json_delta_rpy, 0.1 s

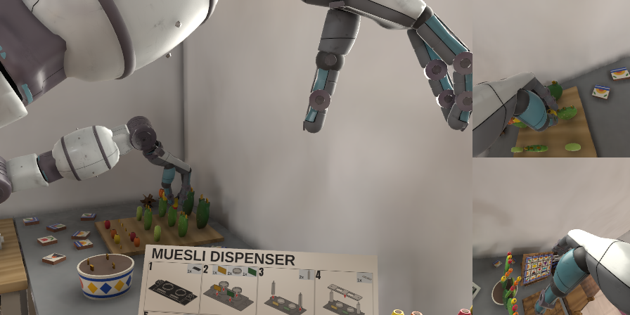R 697 -651 560, 8 -6 -99, 80 -59 10, 119, tips 21 -14 152, 30 130 154, 6 130 155. L 747 474 146, -3 4 -100, -93 -37 1, 9, tips 21 -42 154, 34 -70 155, 9 -73 155. Camera 363 -1115 629, 34 92 -21, 94 -35 1

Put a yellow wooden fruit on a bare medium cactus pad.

{"left": {"position": {"x": 4.6, "y": 1.2, "z": -1.3}, "rotation": {"roll": -0.1, "pitch": 0.2, "yaw": -0.5}, "grip": 0.00}}
